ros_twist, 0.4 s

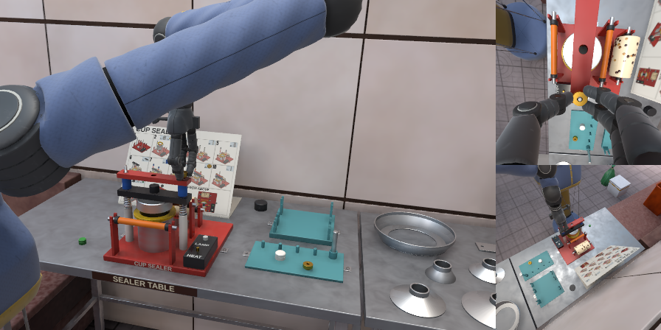R 596 -293 261, 0 -1 -100, 100 2 0, 15, tips 0 -20 176, 15 18 178, -15 18 178. Base. Camera -452 -700 659, 93 20 -32, 22 -97 4

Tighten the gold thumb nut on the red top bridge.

twist: {linear: {x: 0.000, y: 0.001, z: 0.012}, angular: {x: 0.00, y: 0.00, z: 0.35}}
gripper: {position: 0.023}
thumb: {thumb_x: 0.000, thumb_y: -0.025, thumb_z: 0.006}
index: {index_x: 0.000, index_y: 0.021, index_z: 0.003}
middle: {middle_x: 0.000, middle_y: 0.023, middle_z: 0.003}
cmd_vel: {linear: {x: 0.000, y: 0.000}, angular: {z: 0.000}}
